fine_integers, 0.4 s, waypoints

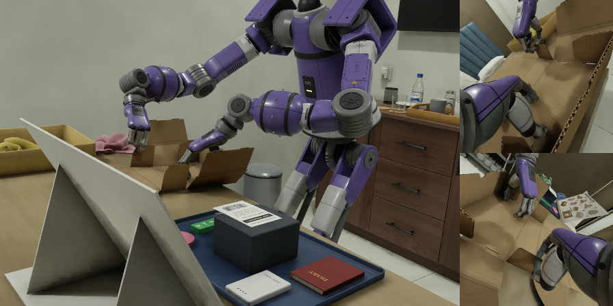R 589 -129 53, 16 -3 -99, 18 98 0, 0, tips 18 40 105, 19 54 107, 6 45 63, -10 43 56. L 472 44 17, 0 0 -100, -86 51 -1, 57, tips 14 -12 124, 21 -83 125, 4 -86 125, -12 -88 121. Base. Camera 1156 1148 417, -56 -79 -25, -82 57 4
58897,-12937,5288,2684,29694,-191,0,1791,3970,10547,1929,5367,10721,646,4460,6301,-1026,4290,5628,47215,4424,1683,-15477,27332,-89,5715,1421,-1248,12369,2144,-8319,12507,396,-8608,12458,-1229,-8791,12145,0,0,0

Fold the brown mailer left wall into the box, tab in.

54974,-12582,6087,2711,29513,-303,0,2091,6167,8953,2429,3151,9039,648,4478,6284,-1022,4219,5682,47031,4783,635,-15560,27291,107,6406,1470,-815,12473,2080,-8699,12526,380,-8626,12490,-1297,-8795,12144,-12,5,2
